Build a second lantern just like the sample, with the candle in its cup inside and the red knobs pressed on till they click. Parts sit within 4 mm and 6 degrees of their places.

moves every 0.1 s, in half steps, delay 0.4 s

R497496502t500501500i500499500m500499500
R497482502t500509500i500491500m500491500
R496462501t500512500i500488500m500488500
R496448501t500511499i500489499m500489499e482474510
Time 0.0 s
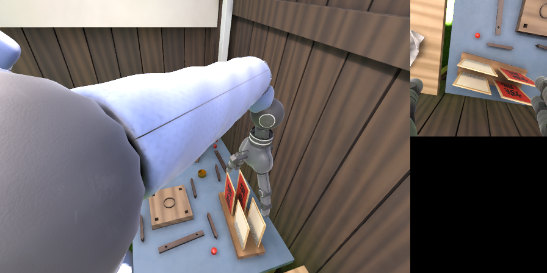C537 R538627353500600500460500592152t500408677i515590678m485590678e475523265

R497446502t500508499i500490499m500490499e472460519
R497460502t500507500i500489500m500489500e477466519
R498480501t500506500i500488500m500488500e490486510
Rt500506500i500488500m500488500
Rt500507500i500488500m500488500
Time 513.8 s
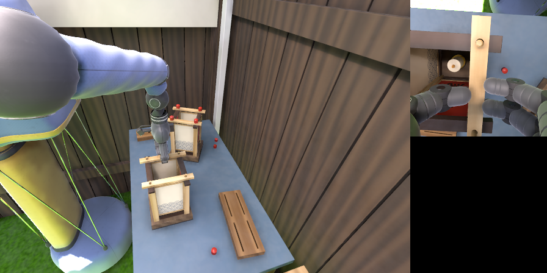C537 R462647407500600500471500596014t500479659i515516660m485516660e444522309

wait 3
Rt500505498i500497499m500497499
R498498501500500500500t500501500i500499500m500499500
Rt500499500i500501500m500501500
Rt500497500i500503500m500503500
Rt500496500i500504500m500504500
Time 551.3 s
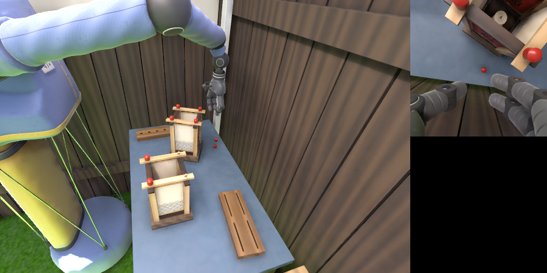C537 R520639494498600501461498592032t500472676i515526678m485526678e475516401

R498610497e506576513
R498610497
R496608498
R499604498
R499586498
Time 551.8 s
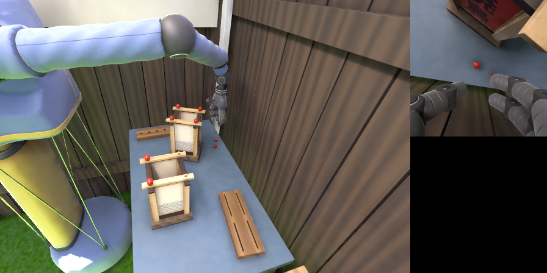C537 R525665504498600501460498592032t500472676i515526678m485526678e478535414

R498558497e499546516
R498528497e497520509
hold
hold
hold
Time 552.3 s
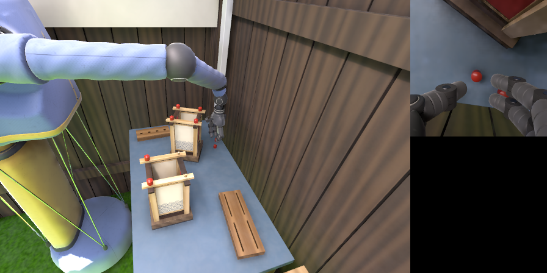C537 R525694504498600501460498592032t500472676i515526678m485526678e478555419

hold
hold
hold
R497498499
hold
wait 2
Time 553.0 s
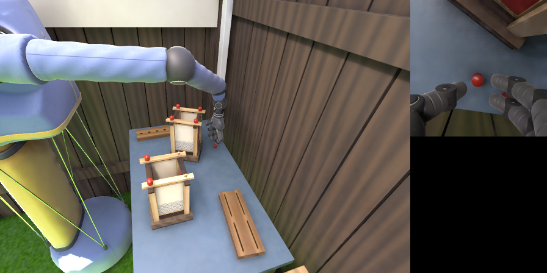C537 R525698503499600502460498592032t500472676i515526678m485526678e478556420

R500510500
R501524497500502500500
R499532498
R500532500
R497526502
R497516502
R498506501
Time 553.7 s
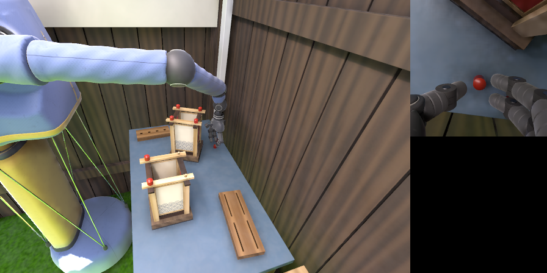C537 R525702502498600502461498592032t500472676i515526678m485526678e478559420

hold
hold
hold
Rt500504500i500495500m500495500
hold
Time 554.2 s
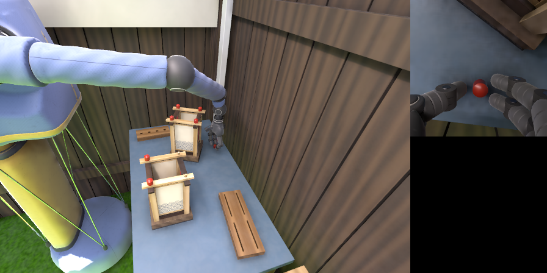C537 R525707503498600502461498592032t500472676i515526678m485526678e477563421

Ri500495500m500495500
Rt500504501i500495500m500495500
Rt500504501i500495500m500495500
Rt500504500i500495500m500495500
Rt500506500i500494500m500495500
Rt500506500i500494500m500495500
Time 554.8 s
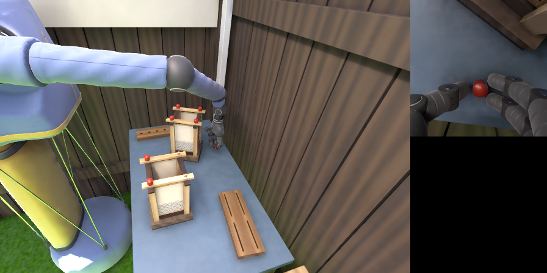C537 R525707503498600502461498592023t500476676i515522678m485522678e477564421

Rt500501500i500498500m500495500
Rt500503498i500497498m500497499
Rt500509496i500493497m500494497
Rt500514494i500490496m500491496
Rt500514494i500490496m500491496
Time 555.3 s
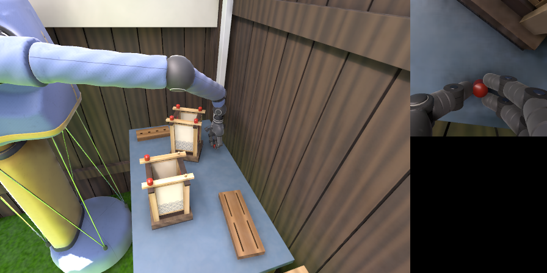C537 R525707503498600502461498592012t500481678i515515679m485516679e477564421

Rm500490496
Rm500489496
hold
hold
R498472501
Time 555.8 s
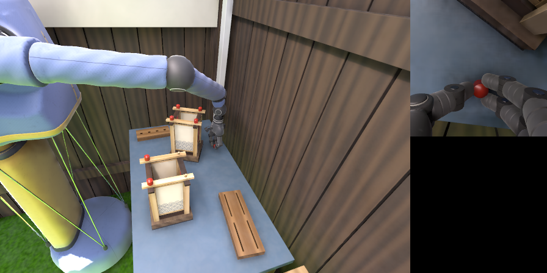C537 R525707503498600502461498592008t500483676i515513678m485515678e477564421

R498444501
R498414501e505448489
R496398501e505436489
R498388501e502432489
R497386502e501434487
R497386502e498432490
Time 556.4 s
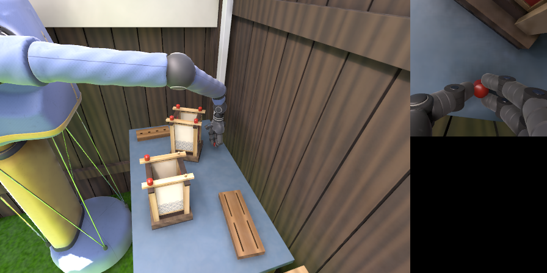C537 R525702503499600502461498592008t500483676i515513677m485515678e478560419

R498386501
R497388495
R493392483
R482412454e495446447
R475430425498502501500t500512496i500493498m500488495e494450421
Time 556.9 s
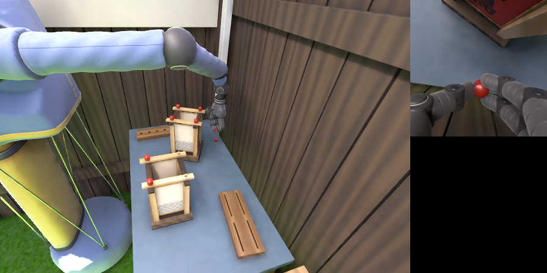C537 R525673503499600502461498592007t500483676i515512677m485515678e478539413

R469448407e493462405
R468458401499502503500e490470402
R468464401499502503500e486476400
R468466401498504501500e484482399
R465470397e479484400
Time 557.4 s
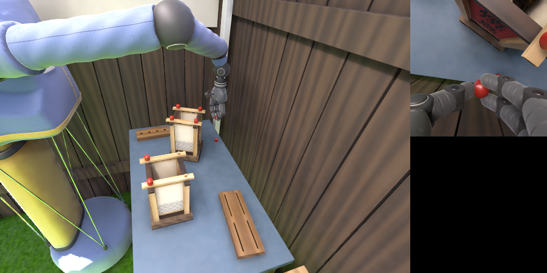C537 R522647493500600502462498592007t500484675i515512677m485515678e477522399

R467472396498502501500e475482401
R465474397499502503500e470484401
R465476397499502503500
R467478396498502501500
R467478396498504501500
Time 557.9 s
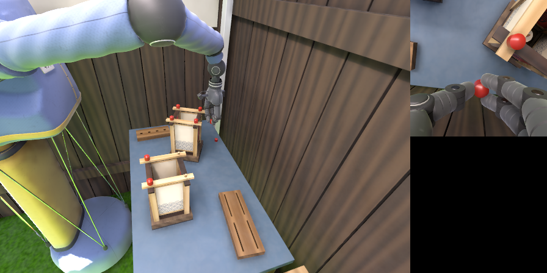C537 R514637465500600502464498593007t500484676i515512678m485514678e472514370

R464480396e455498404
R464484396e452496409
R467486396498502501500e449502409
R467488396498504501500e446508411
R466490395e441510412
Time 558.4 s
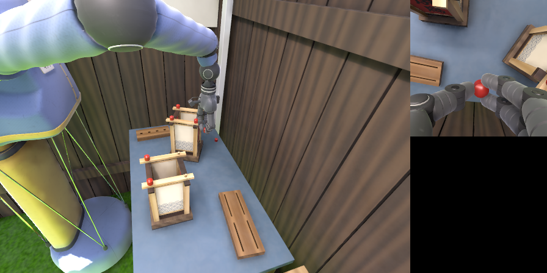C537 R505631437500600503466498594007t500484676i515513678m485514678e462511341

R464492396498502501500
R465498397498504501500
R465506397
R469518410498502501500e442530431
R475528425e453528447
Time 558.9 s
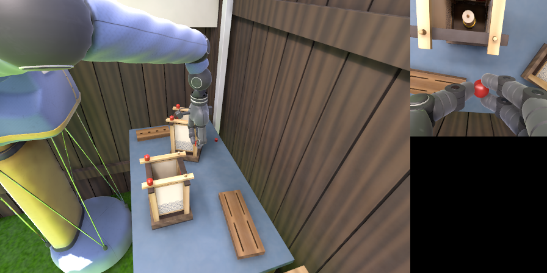C537 R496629407500600502468498595007t500484676i515513678m485514678e446511315

R485532457
R493528486
R498514501
R497502502
hold
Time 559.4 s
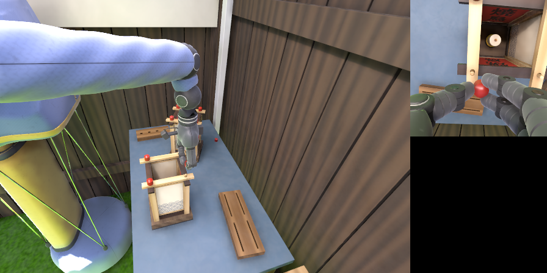C537 R488632381499600503470497595007t500484676i515513678m485514678e429518294

R496496501
hold
hold
hold
R498496504
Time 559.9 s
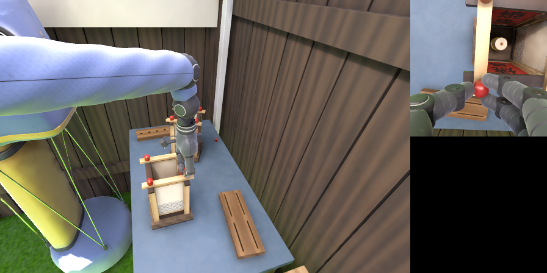C537 R488637379499600502470498595008t500483676i515514678m485514678e429520293

R498496504t500512495i500490496m500489496
hold
hold
R497498502
R496502501
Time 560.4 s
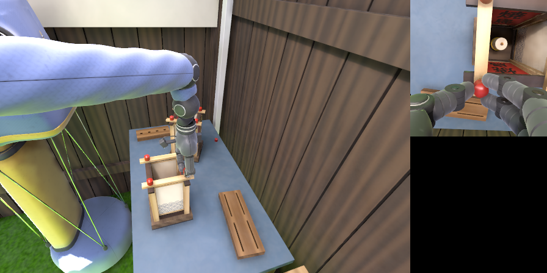C537 R488637379499600502470498595008t500483676i515514678m485514678e429520293

R494504502
R497504502
R497502502
R497502502
R497504502
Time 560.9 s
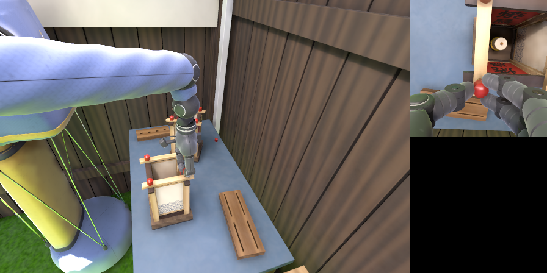C537 R488637379499600502470498595008t500483676i515514678m485514678e429520293

R497504502
R497504502
R498506501
R498506501
R497504502
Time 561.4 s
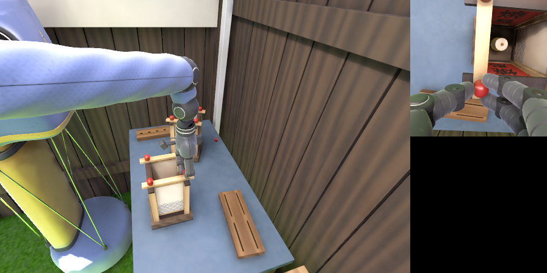C537 R487639379499600502470498595008t500483676i515514678m485514678e429521293

R497502502
hold
R497496502
hold
R498498501
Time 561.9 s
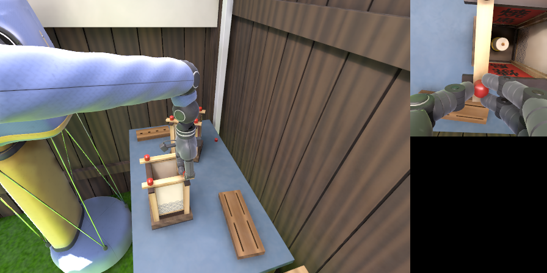C537 R488641379499600502470498595008t500483676i515513678m485514678e430522293

hold
hold
hold
R497498502
R497500502t500520491i500485494m500484493
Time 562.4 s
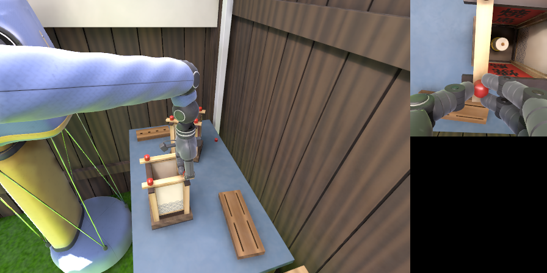C537 R488641379499600502470498595008t500483676i515513678m485514678e430522293

R497502502t500528485i500478489m500477488
R497506502
R498508501t500528485m500477489
R498512501
R496514501
R496516501
R497516499
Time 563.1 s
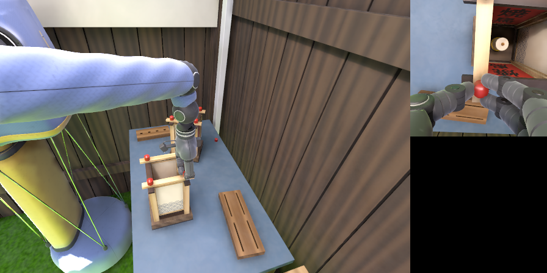C537 R487641380499600502470498595006t500484676i515513677m485513677e430523293

R497514499
R497510499
R497502499
R496496501
hold
R497496502
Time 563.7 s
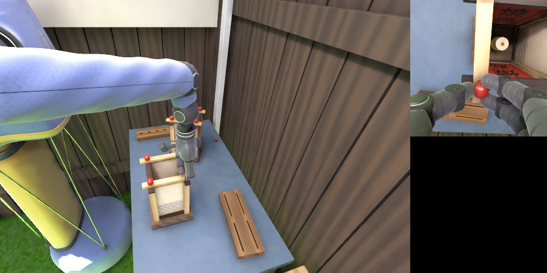C537 R488642380499600502470498595006t500484676i515513677m485513677e430523293

hold
R497496502
hold
hold
hold
R496496501
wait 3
Rt500515494i500488496m500488496
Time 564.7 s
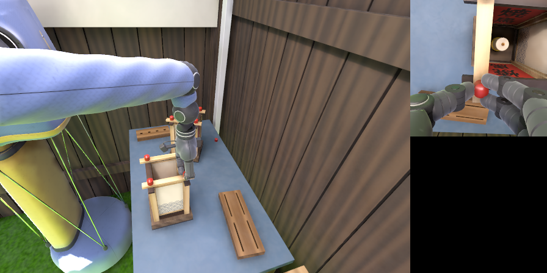C537 R487641379499600502470498595006t500484676i515513677m485513677e430523293

Rt500499500i500499500m500499500
Rt500499500i500501500m500501500
Rt500498499i500503499m500503499
Rt500498499i500504499m500504499
Rt500495500i500507500m500507500
Rt500493501i500508501m500508501
Rt500496501m500506501
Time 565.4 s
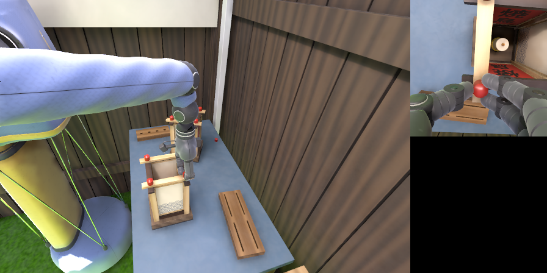C537 R487641379499600502470498595010t500481676i515514678m485514678e430523293

Ri500503501m500502501
hold
hold
hold
R497474502t500497500i500503500m500503500
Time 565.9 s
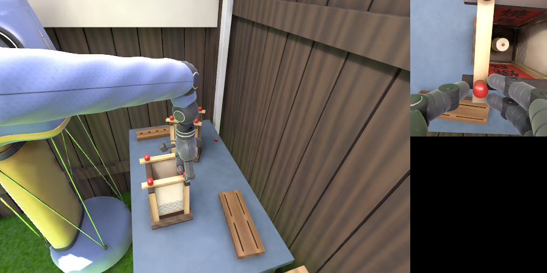C537 R487641379499600502470498595025t500475676i515523678m485523678e430523293

R499452506
R503434522e502470510
R508428543e517458527
R519442572498502501500
R526466594
R530484606501502502500
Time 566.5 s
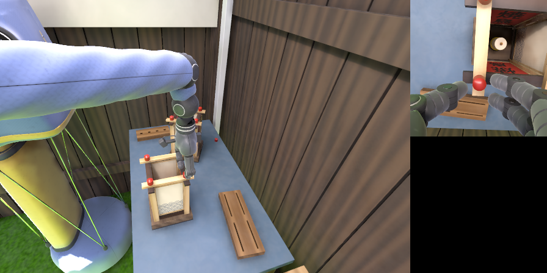C537 R487635380499600502470498595031t500473677i515526678m485525678e429522293

R530490606e562478581
R526496604500502500500
R527496605
R525502607
R527504605502502499500e551498587
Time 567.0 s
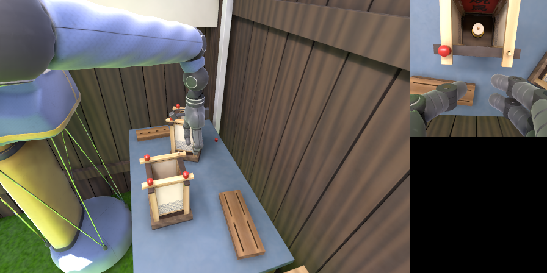C537 R494624402498600502472498596032t500472677i515527678m485526678e441512308

R529508604
R529510604
R527512605
R527516605501502497500e540514592
R529518604e536514597
